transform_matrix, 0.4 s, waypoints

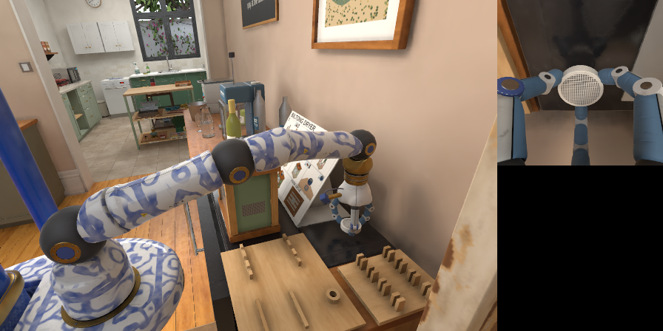R 717 24 44, 4 0 -100, 51 86 2, 48, tips 0 -31 145, 27 16 145, -27 18 145. Base. Camera 302 -471 539, 21 87 -44, 96 -27 -6
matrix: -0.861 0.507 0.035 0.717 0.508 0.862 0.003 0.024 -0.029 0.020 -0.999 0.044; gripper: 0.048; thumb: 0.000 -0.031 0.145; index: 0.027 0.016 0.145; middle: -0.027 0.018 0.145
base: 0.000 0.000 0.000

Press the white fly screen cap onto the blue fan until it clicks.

matrix: -0.873 0.487 0.026 0.677 0.488 0.872 0.047 0.027 0.001 0.054 -0.999 0.116; gripper: 0.033; thumb: 0.000 0.008 0.123; index: -0.017 -0.009 0.111; middle: 0.017 -0.011 0.109
